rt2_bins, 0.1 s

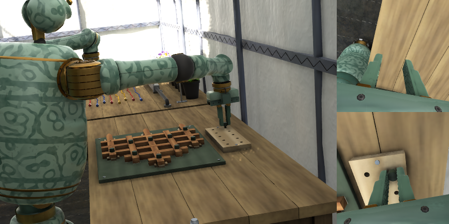R 680 -254 31, 0 0 -100, 86 -52 0, 15. L 523 303 157, 0 0 -100, 85 -53 0, 37. Base. Camera -740 -1434 515, 68 70 -23, 70 -71 -10

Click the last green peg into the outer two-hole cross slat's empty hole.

0 119 135 138 128 128 128 254 128 128 128 128 128 128 170 128 128 128
